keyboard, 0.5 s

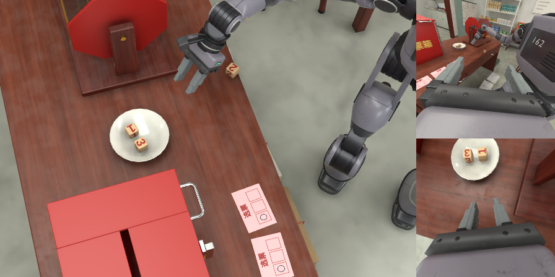R 5 1368 813, -42 84 -35, -65 -1 76, 36. L 620 1160 436, -73 13 67, 68 5 73, 94. Camera 2222, 4 90 43, 100 -4 0

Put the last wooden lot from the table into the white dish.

R> d89 f2 w72 i1 q5 l1
